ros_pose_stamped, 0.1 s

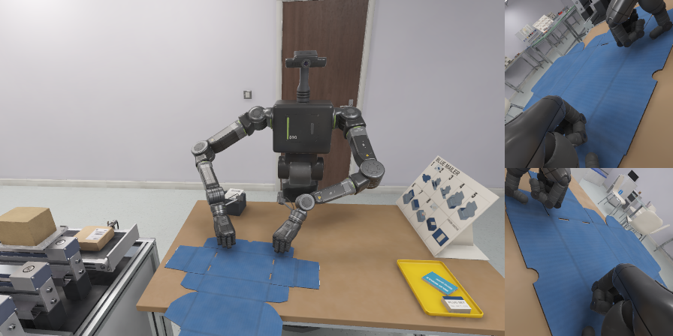R 507 -272 0, 8 3 -100, 83 55 9, 6, tips 11 20 105, 20 38 69, 6 44 74, -10 40 66, -22 39 60. L 511 -68 1, 12 -9 -99, -79 59 -15, 2, tips 16 -24 105, 20 -37 68, 6 -44 74, -10 -41 66, -21 -39 60. Base. Camera 1406 0 727, -91 -17 -37, -17 98 -3
right_pose: {position: {x: 0.5073, y: -0.2722, z: -0.0005}, orientation: {x: 0.475, y: 0.879, z: 0.034, w: 0.027}}
right_gripper: {position: 0.0061}
right_thumb: {thumb_x: 0.0109, thumb_y: 0.0195, thumb_z: 0.1054}
right_index: {index_x: 0.0201, index_y: 0.0377, index_z: 0.0687}
right_middle: {middle_x: 0.0061, middle_y: 0.0436, middle_z: 0.0743}
right_ring: {ring_x: -0.0101, ring_y: 0.0404, ring_z: 0.0659}
right_little: {little_x: -0.0216, little_y: 0.0388, little_z: 0.0598}
left_pose: {position: {x: 0.5108, y: -0.0684, z: 0.0012}, orientation: {x: -0.448, y: 0.891, z: -0.065, w: 0.033}}
left_gripper: {position: 0.0020}
left_thumb: {thumb_x: 0.0162, thumb_y: -0.0237, thumb_z: 0.1054}
left_index: {index_x: 0.0201, index_y: -0.0374, index_z: 0.0683}
left_middle: {middle_x: 0.0058, middle_y: -0.0440, middle_z: 0.0739}
left_ring: {ring_x: -0.0101, ring_y: -0.0405, ring_z: 0.0662}
left_little: {little_x: -0.0211, little_y: -0.0392, little_z: 0.0596}
base: {forward: 0.0000, left: 0.0000, turn_left: 0.000}

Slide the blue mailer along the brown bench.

right_pose: {position: {x: 0.4771, y: -0.2302, z: -0.0092}, orientation: {x: 0.471, y: 0.881, z: 0.039, w: 0.022}}
right_gripper: {position: 0.0086}
right_thumb: {thumb_x: 0.0160, thumb_y: 0.0168, thumb_z: 0.1067}
right_index: {index_x: 0.0201, index_y: 0.0372, index_z: 0.0689}
right_middle: {middle_x: 0.0061, middle_y: 0.0436, middle_z: 0.0744}
right_ring: {ring_x: -0.0103, ring_y: 0.0399, ring_z: 0.0658}
right_little: {little_x: -0.0209, little_y: 0.0388, little_z: 0.0590}
left_pose: {position: {x: 0.4817, y: -0.0260, z: -0.0075}, orientation: {x: -0.452, y: 0.890, z: -0.058, w: 0.028}}
left_gripper: {position: 0.0078}
left_thumb: {thumb_x: 0.0157, thumb_y: -0.0173, thumb_z: 0.1066}
left_index: {index_x: 0.0201, index_y: -0.0374, index_z: 0.0682}
left_middle: {middle_x: 0.0058, middle_y: -0.0440, middle_z: 0.0733}
left_ring: {ring_x: -0.0102, ring_y: -0.0403, ring_z: 0.0654}
left_little: {little_x: -0.0213, little_y: -0.0392, little_z: 0.0589}
base: {forward: -0.0001, left: 0.0000, turn_left: 0.000}
